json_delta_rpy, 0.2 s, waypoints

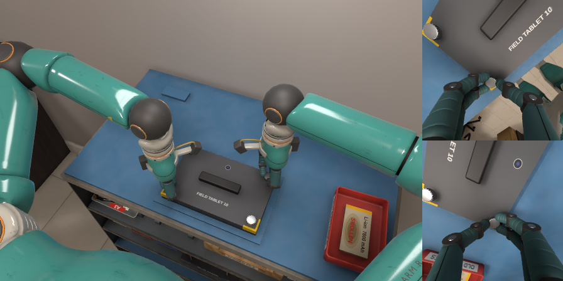R 469 -103 52, 0 0 -100, 89 46 0, 8, tips 0 -13 145, 12 12 147, -12 13 146. L 355 95 52, 1 0 -100, -76 -65 -1, 9, tips 0 13 145, 12 -13 147, -12 -12 147. Base. Camera 64 -163 700, 55 27 -79, 41 -91 -4

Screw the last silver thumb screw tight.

{"right": {"position": {"x": -0.2, "y": 2.0, "z": 0.0}, "rotation": {"roll": 0.0, "pitch": 0.0, "yaw": -29.0}, "grip": 0.00, "thumb": {"thumb_x": 0.0, "thumb_y": 14.6, "thumb_z": -6.7}, "index": {"index_x": 0.0, "index_y": -12.1, "index_z": -4.7}, "middle": {"middle_x": 0.0, "middle_y": -11.1, "middle_z": -4.4}}, "left": {"position": {"x": -0.2, "y": 2.0, "z": 0.0}, "rotation": {"roll": 0.0, "pitch": 0.0, "yaw": -29.0}, "grip": 0.00, "thumb": {"thumb_x": 0.0, "thumb_y": -16.0, "thumb_z": -7.0}, "index": {"index_x": 0.0, "index_y": 13.0, "index_z": -5.0}, "middle": {"middle_x": 0.0, "middle_y": 12.0, "middle_z": -5.0}}, "base": {"forward": 0.1, "left": 0.1, "turn_left": 0.0}}
